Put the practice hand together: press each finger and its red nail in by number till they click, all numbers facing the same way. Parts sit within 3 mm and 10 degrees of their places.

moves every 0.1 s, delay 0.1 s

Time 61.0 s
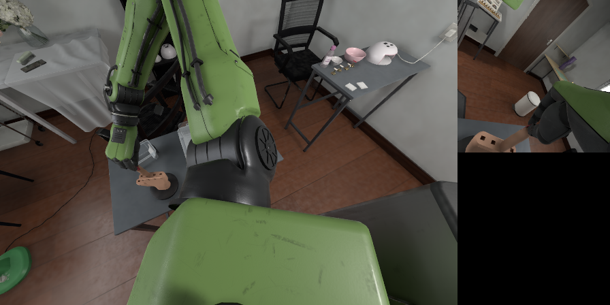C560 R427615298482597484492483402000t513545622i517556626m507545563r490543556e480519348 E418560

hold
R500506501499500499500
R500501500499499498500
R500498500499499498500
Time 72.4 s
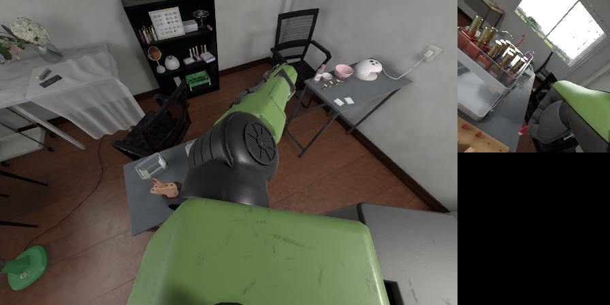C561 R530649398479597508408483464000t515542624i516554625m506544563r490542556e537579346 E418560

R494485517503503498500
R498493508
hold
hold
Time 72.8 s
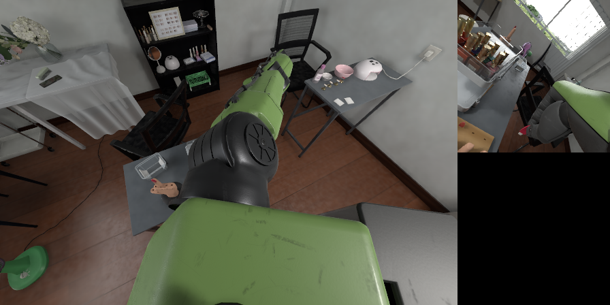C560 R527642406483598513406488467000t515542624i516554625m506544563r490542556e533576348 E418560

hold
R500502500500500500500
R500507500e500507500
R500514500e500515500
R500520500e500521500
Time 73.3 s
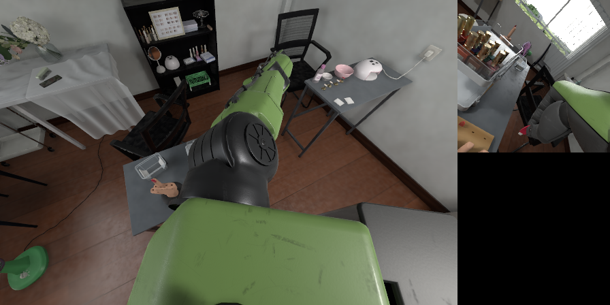C560 R527642406483598513406488467000t515542624i516554625m506544563r490542556e533576348 E418560

R500525500e501523499
R500528500e501524499
R500526500e501523499
R500524500e500523500
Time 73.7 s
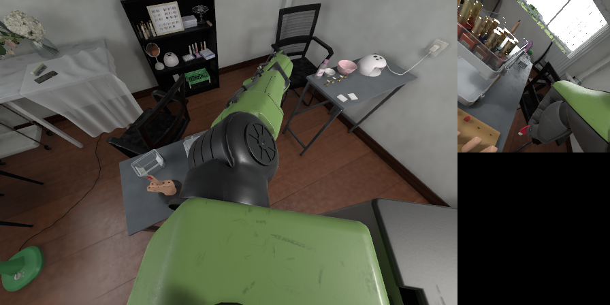C561 R527643406483598513406488467000t515542624i516554625m506544563r490542556e534576348 E418560

R501522501e500522500
R501522501e500522500
R500522500e500522500
R500521500e500522500
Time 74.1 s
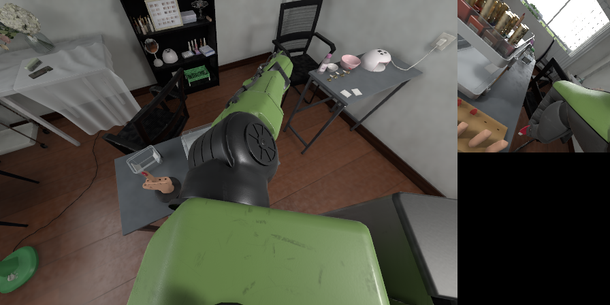C560 R527643406483598513406488468000t515542624i516554625m506544563r490542556e534576348 E418560

R500518500e499522500
R500512501e499517501
Re499507500
hold
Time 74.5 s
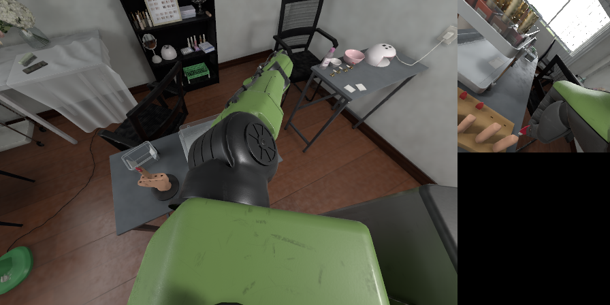C561 R527642406483598513406488467000t515542624i516554625m506544563r490542556e533576348 E418561

hold
hold
hold
R500505498501501502500
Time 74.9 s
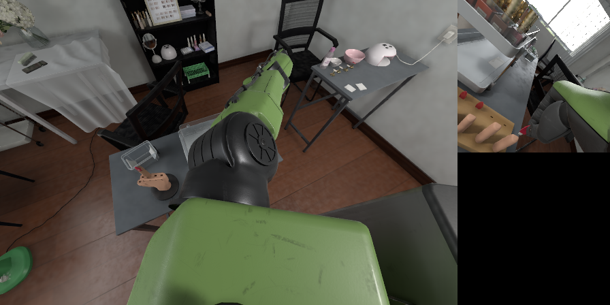C560 R527641406483598513406488467000t515542624i516554625m506544563r490542556e533576349 E418560

R500510497501502503500
R501511498501502502500
R501509499501501500500
R500506500
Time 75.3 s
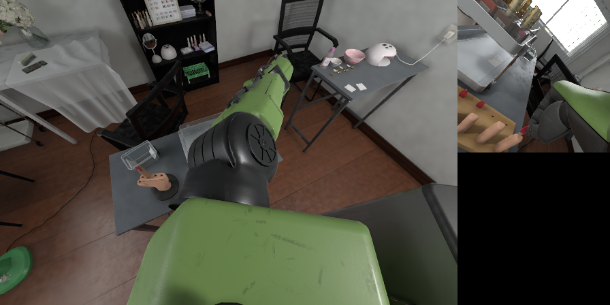C560 R527645406480597514406486469000t515542624i516554625m506544563r490542556e534578347 E418560

R500505500501500499500
R500504500
R501504499501501500500
R500504499
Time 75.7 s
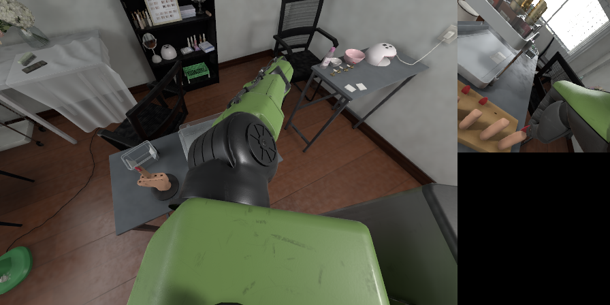C560 R527647406482597516406487469000t515542624i516554625m506544563r490542556e535579347 E418560

R500503500t503514495m500501499r500501500
hold
hold
R500501500t503517494i503483493
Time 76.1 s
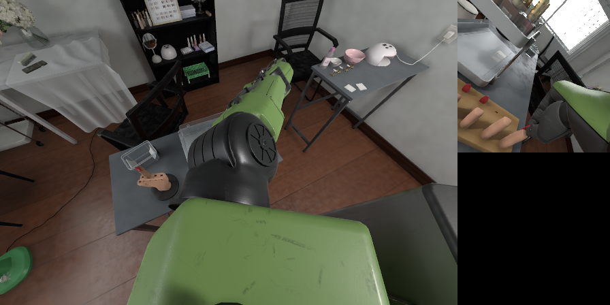C560 R527648406481597517405487470000t515541624i516553625m506545562r490543556e535579347 E418560

R501502500501501499500t504522491i504478490
Rt504523490
R500501500
R500502501i504478489
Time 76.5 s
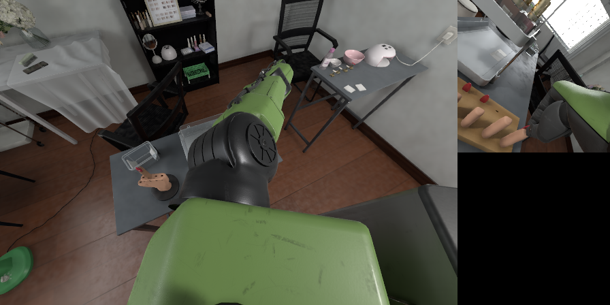C560 R527650406482597518405488471000t515542624i517553626m506545562r490543556e535579347 E418560

R501504501
R502506500501500500500
R502508501501501499500
R501508500
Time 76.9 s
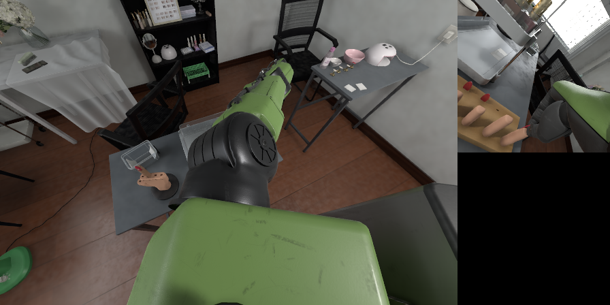C560 R528649407482597519405488471000t514542624i516554625m506545562r490543556e535579347 E418561

R501507500
R500503500500500500500
R499500500499500501500
hold
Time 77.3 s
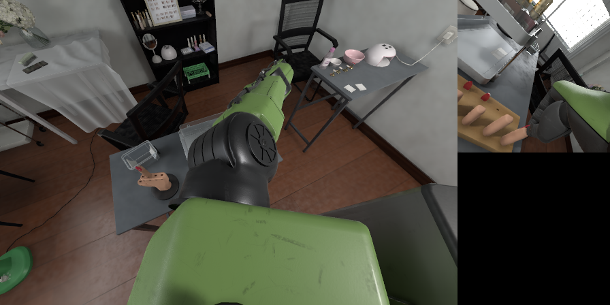C560 R528650406483597519405489471000t515542624i516554625m506545562r490543556e535580347 E418560

hold
hold
R499499500499499500500t504520492i504479491
R499497500t504519492i504480491
